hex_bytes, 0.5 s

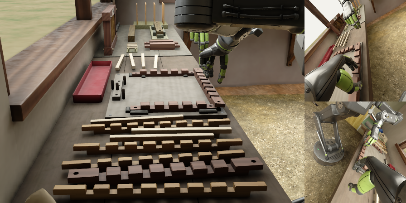R 213 295 1403, 0 100 0, 5 0 -100, 43, tips 15 18 124, 24 75 125, 7 76 125, -10 40 66, -21 39 59. L 215 329 1091, -1 100 8, 45 7 -89, 43, tips 15 -18 124, 23 -75 125, 6 -75 125, -10 -40 66, -22 -39 59. Base. Camera 378, 0 36 93, 100 1 0

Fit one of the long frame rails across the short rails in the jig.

8008008008008008008DA8008008008008008008008008008008008008008008008727F480A76C80FC7C8DF800800800800800800800800800800800800800800800800800800
